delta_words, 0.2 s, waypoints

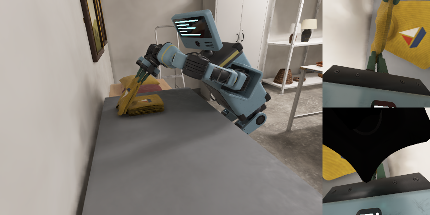R -169 285 1148, -53 69 -50, -72 -67 -16, 6. L -141 284 1029, -64 73 -23, 72 68 14, 6. Base. Camera 483, -2 41 91, 100 6 0

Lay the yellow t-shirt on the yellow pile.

R right 13 down 11 away 3 tipleft 1 close 1 L right 13 down 11 away 2 tipleft 1 close 2 B500500500
